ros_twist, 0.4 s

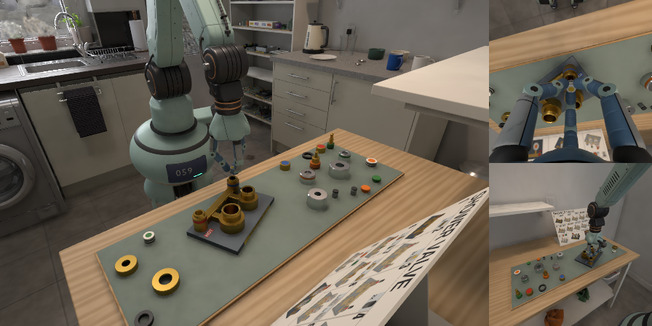R 350 40 100, -1 1 -100, 53 85 1, 10, tips 0 -12 146, 12 7 146, -12 7 146. Base. Camera 901 -203 469, -77 39 -51, 46 89 -2

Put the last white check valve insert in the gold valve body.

twist: {linear: {x: -0.001, y: -0.004, z: -0.006}, angular: {x: 0.00, y: 0.00, z: 0.00}}
gripper: {position: 0.000}
thumb: {thumb_x: 0.000, thumb_y: 0.000, thumb_z: 0.000}
index: {index_x: 0.000, index_y: 0.000, index_z: 0.000}
middle: {middle_x: 0.000, middle_y: 0.000, middle_z: 0.000}
cmd_vel: {linear: {x: 0.000, y: 0.000}, angular: {z: 0.000}}
